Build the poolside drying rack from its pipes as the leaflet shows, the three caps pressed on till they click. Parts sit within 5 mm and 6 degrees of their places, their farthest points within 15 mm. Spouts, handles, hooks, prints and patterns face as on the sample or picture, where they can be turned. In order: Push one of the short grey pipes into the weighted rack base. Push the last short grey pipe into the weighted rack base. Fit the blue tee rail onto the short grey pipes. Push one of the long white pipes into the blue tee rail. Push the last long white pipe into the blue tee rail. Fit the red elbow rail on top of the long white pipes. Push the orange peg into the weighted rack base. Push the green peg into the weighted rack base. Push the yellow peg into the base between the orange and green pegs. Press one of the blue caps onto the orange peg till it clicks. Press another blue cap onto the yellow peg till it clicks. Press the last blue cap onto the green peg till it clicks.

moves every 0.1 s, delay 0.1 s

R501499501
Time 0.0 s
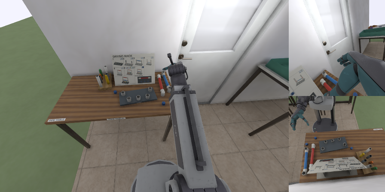C547 R544604418465560572589497546093t515490622i521603619m504605623r487605619l472601598e540585344

hold
Ri501500500r500493502l500498501
Ri502500500m501500500r500464501l501481507
Rm502500500r501442485l504457503
Rm502500500r503440464l509440482
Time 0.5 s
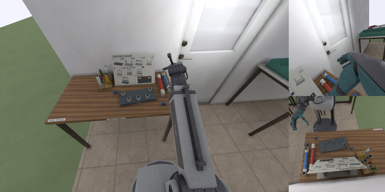C547 R544604418465560572589497546093t515490622i523603619m505605623r487582623l472590604e540585344

Ri501500500r504463462l509453467
Rr503485473l507475471
Rr501496488l502495487
Rr500499495l501499498
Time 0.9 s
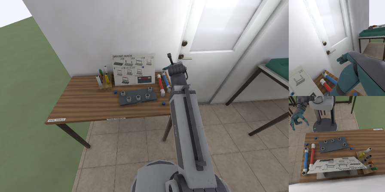C547 R544604418465560572589497546093t515490622i524603619m506605623r491532582l481533575e540585344

Rl501499497 B501503500
Rr500499498 B505512500
B511524500
B516536500
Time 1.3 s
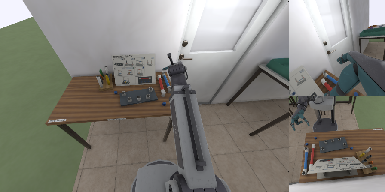C547 R544605416466560573589497545093t515490622i524603619m506605623r491531579l481532571e539586342

R498501502r500500499 B520545500
B523551500
B525557500
B526559500
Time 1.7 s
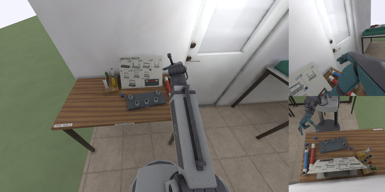C548 R539607411465560572589497545093t515490622i524603619m506605623r491531578l481532571e537588336

B525556501
B523553501
B520546500
B517537499
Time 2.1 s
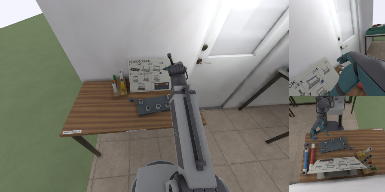C547 R544604419465560572589497546093t515490622i524603619m506605623r491531578l481532571e543585343

B512527500
B506515500
hold
hold
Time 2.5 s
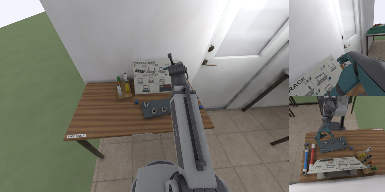C548 R549606414466560572589497545093t515490622i524603619m506605623r491531578l481532571e545587339

hold
hold
hold
hold
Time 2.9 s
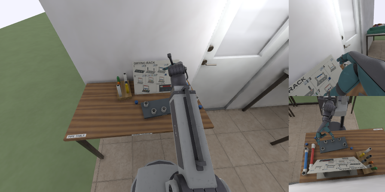C548 R548606414466560572589497545093t515490622i524603619m506605623r491531578l481532571e544587339

hold
R493502501499499500500t500504500i500497501m500497500
R484507504498499499500t500507500i500494502m500493500
R474512507497498498500t500510500i500492503m500490500
R466516509496497498500t500510500i500492502m500489500
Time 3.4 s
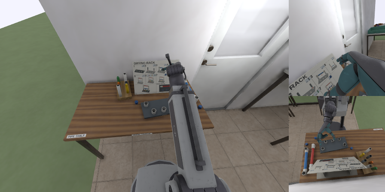C548 R545608415465561571589497546092t515494622i524600620m506602623r491531578l481532571e541588340

R459519511494496498500t500511500i500491502m500489500
R456521513493495497500t500511500i500490501m500489500
R455521514492495496500t500510500i500490501m500489500
R455522513491495496500t500507500i500490500m500489500
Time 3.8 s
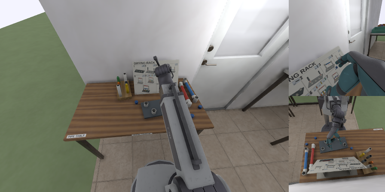C548 R528617420464568564586497551066t515507622i524589623m506588623r491531578l481532571e529591347

R455521513491494495500t500506500i500495500m500495500
R455521513491493495500t500505500i500496500m500495500
R455521513492494495500t500505500i500495500
R455522513492494495500t500506499i499493500m500493499r500500498l501500499
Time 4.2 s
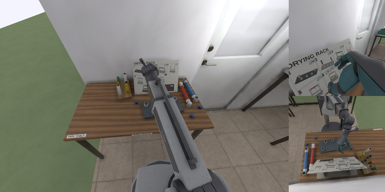C548 R508627425465578552582498558048t515516622i524580623m506578623r491531578l481532571e513595358

R454521513492494495500t500496500i500499500m500499500r500500499l501500500
R454521514492494495500t500498500i500499500
R455521515493495495500t500499500i500499500m501500500
R457522515494495496500t501519496i499489499m500491498r500499497l501500498
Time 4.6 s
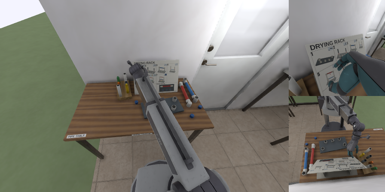C548 R488638431468586539576499565044t515516622i524576623m506575623r491531578l482532570e496599368

R461521514495496497500t500501500i500501500m500501500r500500501l501501500
R468518513496497497500t500498500r500500501
R477513510i501506500
R486507507499499500500l500500501
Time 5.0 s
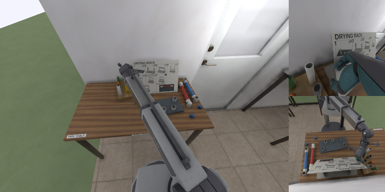C548 R472648437472591530573500569036t515522621i523573623m506574623r491531578l482532570e480605378

R494503503
hold
hold
hold
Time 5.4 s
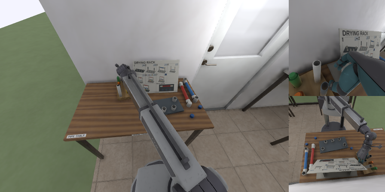C548 R467650439472591529572500569041t515520621i524576623m506576623r491531579l482532571e477607381

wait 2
R501497499
R502496498
R502496498
hold
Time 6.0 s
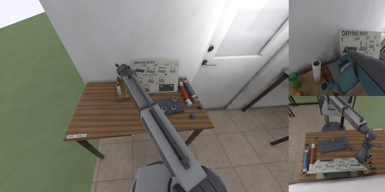C548 R468650439471591529572500569041t515520621i524576623m506576623r491531579l482532571e477606381

R501497499
hold
hold
R497500498
R491503496
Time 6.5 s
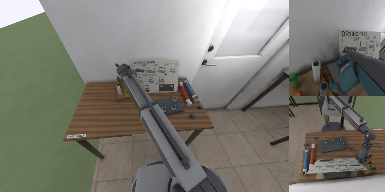C548 R468650439471591529572500569041t515520621i524576623m506576623r491531579l482532571e477606381

R486507495500500499500
R483510496
R484512497
R490513498i500501500
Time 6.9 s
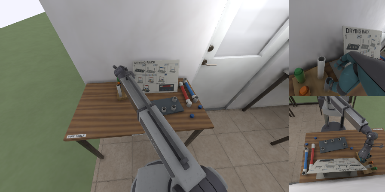C548 R462653438472592529572500569041t515520621i524576623m506576623r491531579l482532571e472609380

R496514498t500504500i500497500m500496500
R499514499i500496500m500495500
R500513499m500495500
R501512499t500503500i500496500m500495500
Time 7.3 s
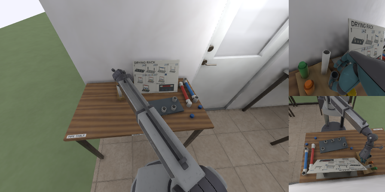C548 R459660437472592529572500569036t515522621i524574623m506573623r491531579l482532571e469615380

R501507499m500495500
R501501499t500503500i500497500m500495500
Rt499503500i500497500m500495500
Rt499503500i500497500m500495500
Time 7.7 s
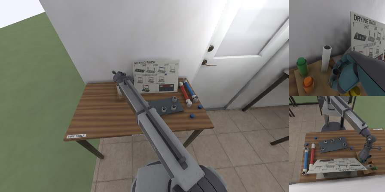C548 R459664437472592529572500569028t516525621i524570623m506567623r491531579l482532570e469619380

Rt500503500i500497500m500495500
Rt500499500i500497500m500500499
Ri500497500m500501499
Rt500499500i500496500
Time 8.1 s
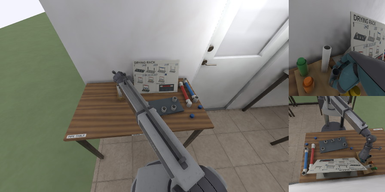C548 R459664437472592529572500569024t515526622i524566623m506564623r491531579l482532570e469618380

hold
Ri500496499
Rt500501500i499500500
Rt501508498i499498499m500498499r500500498l501500499
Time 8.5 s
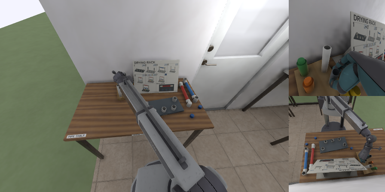C548 R459664437472592529572500569024t515525622i524562623m506565623r491531579l482532570e469618380

Rt501511498i499497500m500497499r500499496l502499496
R501492499t500508498
R501484499t500508498i500495499m500496499r500499496l502499496
R502475498t501509498i499493499m500495499r500499496l501499496
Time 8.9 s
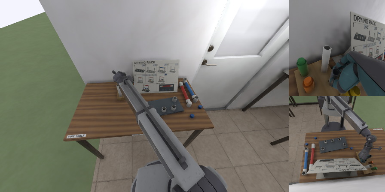C548 R459663437472592529572500569021t515527622i523563623m506564622r492531576l483531567e469618380

R505469496t501510497m500495498r500499496l501499496
R514465491500498500500t501512497i499493498m500495498r500499496l501499496
R526463484501497500500i499494499r500499496l501500496
R536466478501496500500r500499496
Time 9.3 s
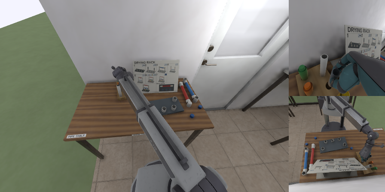C548 R462652436472592529571500570020t515527622i523562623m507563622r492529572l484530562e472608378

R541473475500494500500r500499496
R546481474500493500500t502514496i499493498m499494498r500499496l500501498
R549488475500492500500t502516495i499493498r500500496
R551495477500492500500t502517495i499492498m499493498
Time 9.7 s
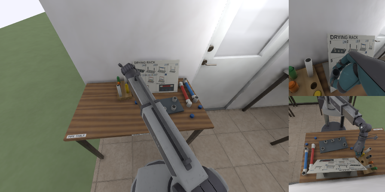C548 R479640426470591527565500576020t515527622i523562623m506563622r492528568l484530558e490599367

R552499480500492500500r500500497
R553501482500491500500r500500497
R552503484500491500500i499491498
R554505486500492500500
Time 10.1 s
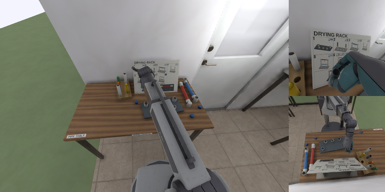C548 R500640417466591523555500584020t515528622i524562623m506563622r492528565l483531557e513599357

R555505487500492499500
R555504488500492499500
R555503488500492500500
R555503488500492500500
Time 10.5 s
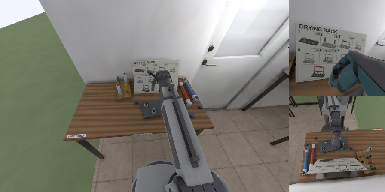C548 R523643412464592518544500590020t515527622i524561623m506562622r492528565l483531557e535602352

R555503488500493499500
R555503487500494499500
R553504486500494500500
R549505486500495500500
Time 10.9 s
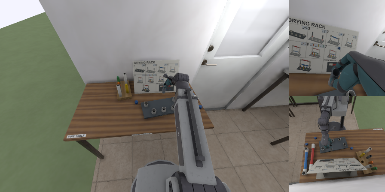C548 R546645407462592514534500594019t515527622i524561623m506562622r492528565l483531557e557604348

R545505488500497499500
R536503490500498499500
R525501493500498500500
R513500496
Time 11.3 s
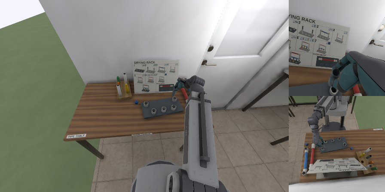C548 R565648402462592512528500596019t515527622i524561623m506562622r492528565l483531557e574606344

R505499498
hold
hold
hold
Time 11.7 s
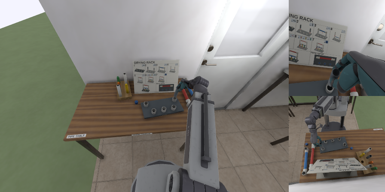C548 R568648401461592511527500596019t515527622i524561623m506562622r492528565l483531557e577606344

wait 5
R499499499
hold
hold
R501499499
